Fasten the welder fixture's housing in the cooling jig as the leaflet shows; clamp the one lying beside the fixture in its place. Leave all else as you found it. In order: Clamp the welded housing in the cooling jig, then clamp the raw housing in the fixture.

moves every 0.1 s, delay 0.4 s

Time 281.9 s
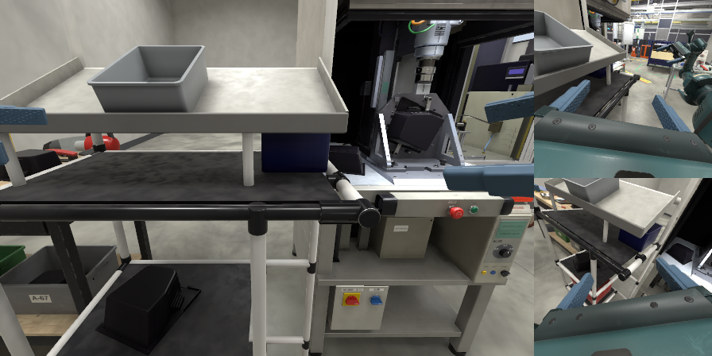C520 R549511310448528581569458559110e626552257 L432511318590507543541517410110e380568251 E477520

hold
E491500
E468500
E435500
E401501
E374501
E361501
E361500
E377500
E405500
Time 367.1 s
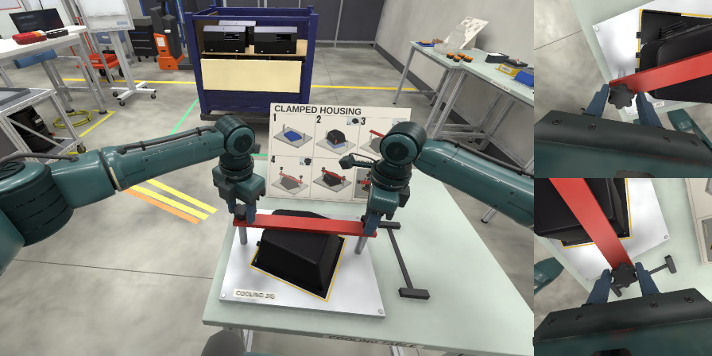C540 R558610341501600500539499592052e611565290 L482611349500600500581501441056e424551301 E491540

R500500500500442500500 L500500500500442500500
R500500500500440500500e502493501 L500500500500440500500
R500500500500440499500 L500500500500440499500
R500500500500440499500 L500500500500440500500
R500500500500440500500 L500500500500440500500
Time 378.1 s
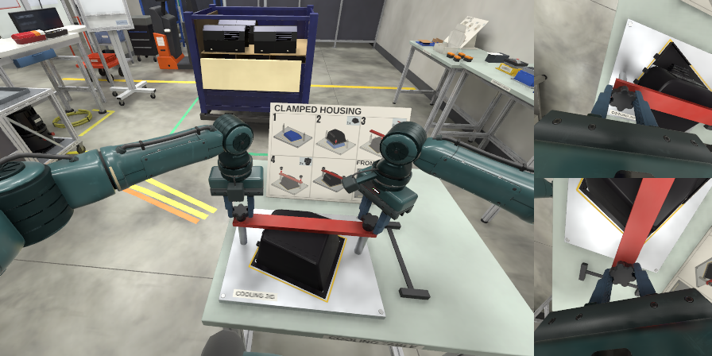C540 R559611341501600500474501596037e611563289 L481611349500600500598500479037e424551300 E491540

hold
hold
R497500499501504500521 L500500494500503501521
hold
R499500499500503500500 L499500498500502500500
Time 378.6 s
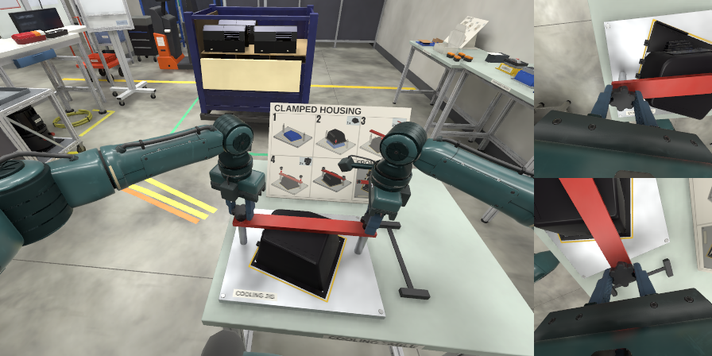C540 R558611341501600500531500595037e611564289 L481611349500600500592500460037e424551301 E491540

R501500501
hold
hold
R499492500 L500492500
R500478500 L500478500
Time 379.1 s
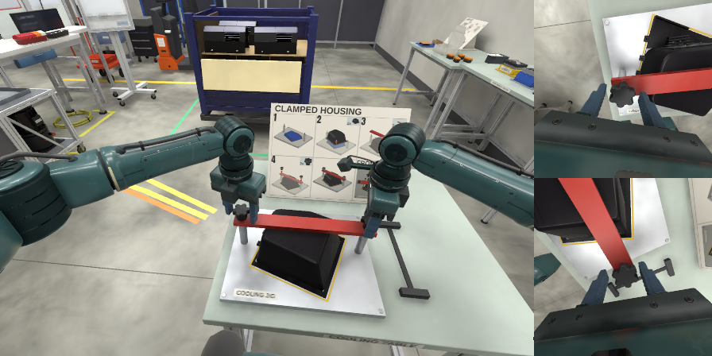C540 R558611341501600500534500594058e611565290 L482611348500600500590500457058e424551301 E491540

R500468500 L500467500
R500464500 L500464500
R502468503503492506512 L493473505506492501540
R507475509508478516500 L480490514515476501540
R511477514514467521500 L471499520522465499540
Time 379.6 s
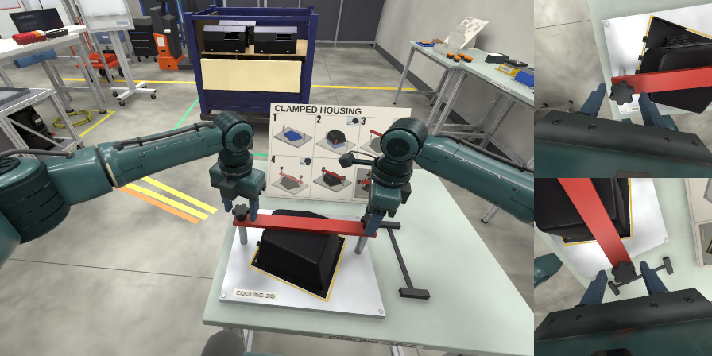C540 R558605341501600500535500594058e611562291 L482605348500600500590500457058e424548301 E491540

R512474518521463519500e526483466 L469496522525462496539e467496490
R512472520527463514500 L470490521526462493500
R512471519531464508500 L471484518527462489500
R512472518533465501500 L472480515526464486500
R511474517535467495500 L472476513526465484500
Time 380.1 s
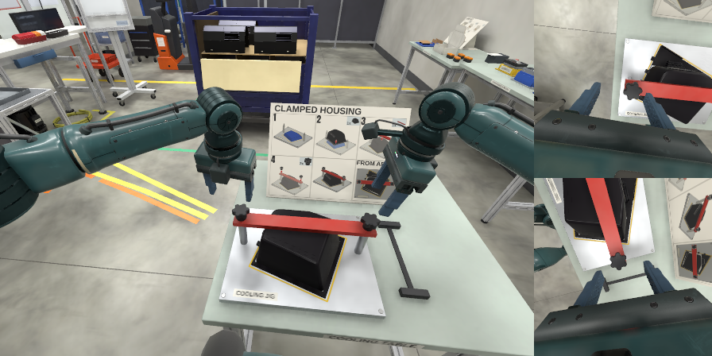C540 R561590345477597511502489599070e619556281 L473597354496597523600506492085e413544298 E491540

R510477515535468490500 L471473511526466482500
R509480513534469486500 L471470507526468479500
R507484511533470483500 L470468504526469477500
R504487510533471479500 L468467500527470476500
R502490509531472477500 L468467497527471475500
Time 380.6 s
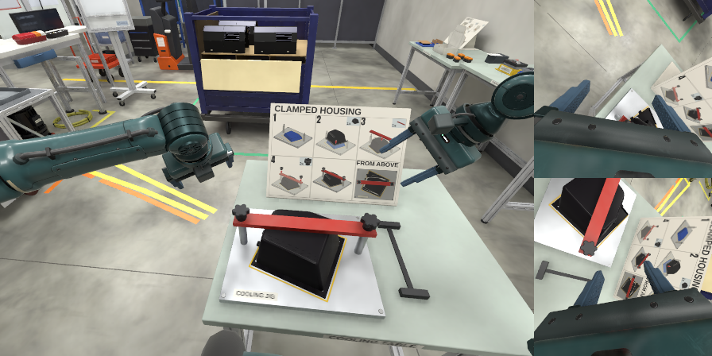C540 R567575355456580540447441560070e627548268 L458587363488578561581472552110e399545291 E491540

R499493507530472475500 L468466494527472473500
R497496505529472473500 L467467491527474472500
R494498504528472471500 L466468487527475472500
R491500502527473471500 L467470484527477471500
R489502501526472470500 L467472481528477470500e488510485
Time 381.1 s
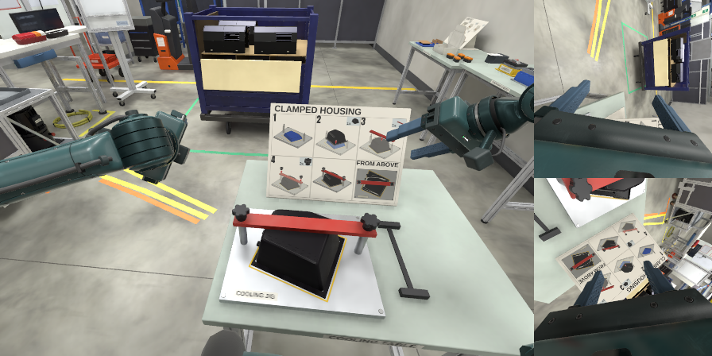C540 R570568361455567559413453486070e629543263 L442569363475549583525420555110e389551283 E491540

R487504500525473470500 L467476479528478469500
R484505500525473469500 L467479478528479469500
R482506498526473469500 L466484477527480468500
R480507496525472469500 L466489475527481468500
R478508495525473469500 L467495474527481467500e495514485
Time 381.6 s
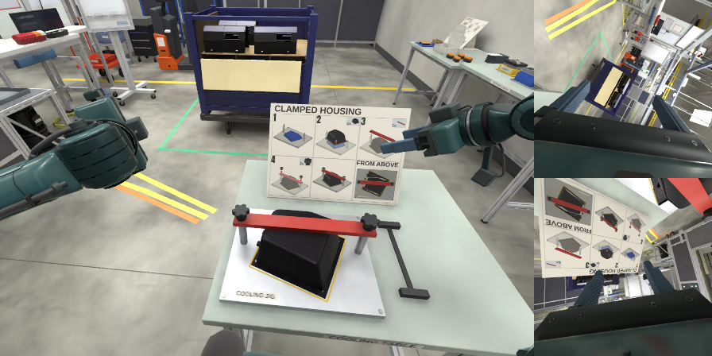C540 R565567362456559567427520435070e629544262 L424553355456524587461408506110e382557274 E491540

R476508494525473469500 L469501475526480467500e496514487
R475508493525473469500 L470508476525480466500
R474508492526473469500 L472515476524480465500
R474507491524475473500 L476520479521481468500
R478505492520480478500 L483522485515484473500e518540493
